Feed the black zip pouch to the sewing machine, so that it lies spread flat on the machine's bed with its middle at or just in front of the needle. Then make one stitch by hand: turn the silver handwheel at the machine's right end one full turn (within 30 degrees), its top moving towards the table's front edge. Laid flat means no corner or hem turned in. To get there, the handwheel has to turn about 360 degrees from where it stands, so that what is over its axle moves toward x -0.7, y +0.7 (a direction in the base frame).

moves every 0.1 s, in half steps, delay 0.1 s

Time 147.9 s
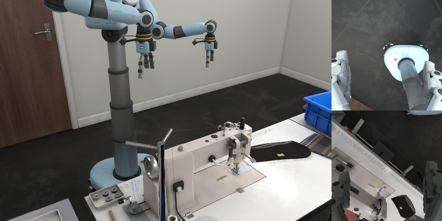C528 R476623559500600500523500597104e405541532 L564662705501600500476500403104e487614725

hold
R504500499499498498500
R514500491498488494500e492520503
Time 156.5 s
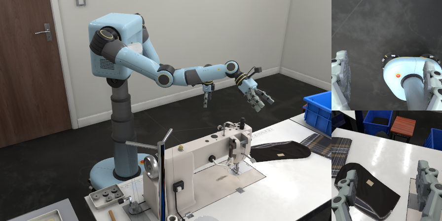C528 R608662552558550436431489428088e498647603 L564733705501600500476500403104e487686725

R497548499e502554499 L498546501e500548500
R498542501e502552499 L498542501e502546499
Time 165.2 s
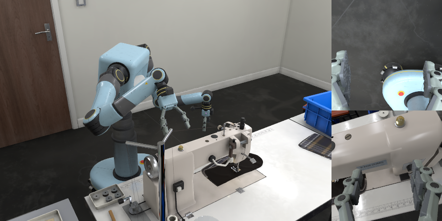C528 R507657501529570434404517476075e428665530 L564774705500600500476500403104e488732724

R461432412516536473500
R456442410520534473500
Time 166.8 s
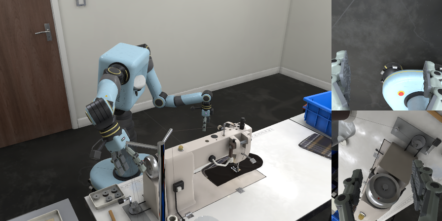C528 R471669452541591489423541549075e431652528 L564774705500600500476500403104e488732725

hold
hold
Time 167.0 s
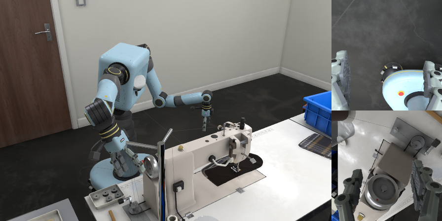C528 R470669452541591489423541549075e432652529 L564774705500600500476500403104e488732725

R505498502501500497460
R511498507502498495460
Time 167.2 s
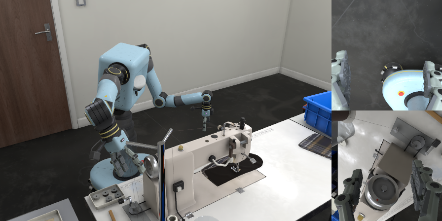C528 R470669452541591489423541549075e432652529 L564774705500600500476500403104e488732724

R514496510505496492460
R517496511505496490460
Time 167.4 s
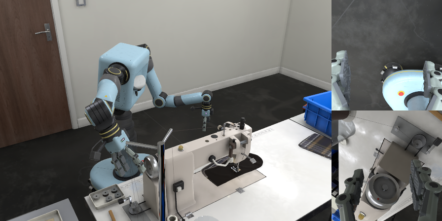C528 R472669453544590491423542548055e432652529 L564774705500600500476500403104e488732724

R519494512506496487460
R517494513506496487460
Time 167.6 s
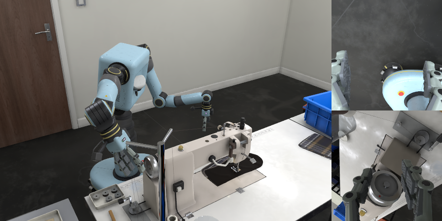C528 R474669454547588493424544548034e431652528 L564774705500600500476500403104e488732724

R518492515508494486500
R518492515507494489500
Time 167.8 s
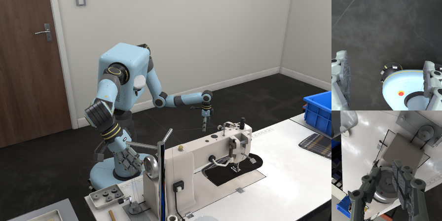C528 R476668455552586497426547548000e432652528 L564774705500600500476500403104e488732724

R520494514504496492500
R519498512
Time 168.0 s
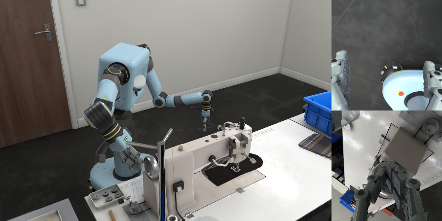C528 R478668457554584499426548548000e432652529 L564774705500600500476500403104e488732724

R517500511
R515498512
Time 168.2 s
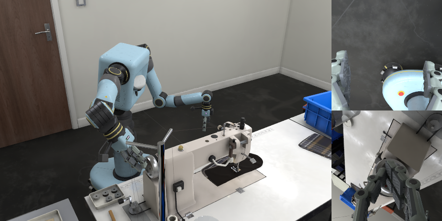C528 R480668458554584499426548548000e431653529 L564774705500600500476500403104e488732724

R512498508502500499500
hold
